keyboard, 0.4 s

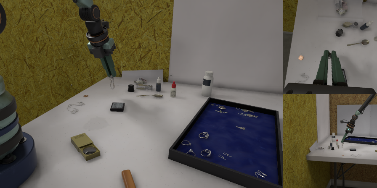R -108 199 746, 19 89 41, 95 -7 -29, 8. Camera 1038, 1 35 94, 100 -2 0

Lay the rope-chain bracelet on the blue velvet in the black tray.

> d66 r28 s47 i3 e10 l1 x2
